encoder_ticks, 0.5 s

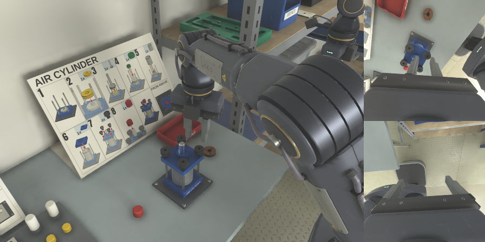R joints -33 -5 -20 110 -21 80 18, 329 -235 207, 0 0 -100, 0 -100 0, 110. L joints 0 26 21 86 -29 79 -42, 481 164 176, 0 0 -100, -94 -35 0, 30. Torso joints 424. Base. Camera 141 588 650, 53 -58 -62, -74 -67 -1
1674,1993,1825,3304,1804,2956,2257,110,2050,2341,2292,3024,1721,2942,1571,30,424,0,0,2048

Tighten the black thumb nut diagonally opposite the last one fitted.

1674,1993,1825,3304,1804,2956,2257,110,2043,2345,2250,3098,1727,2859,1758,0,424,0,0,2048
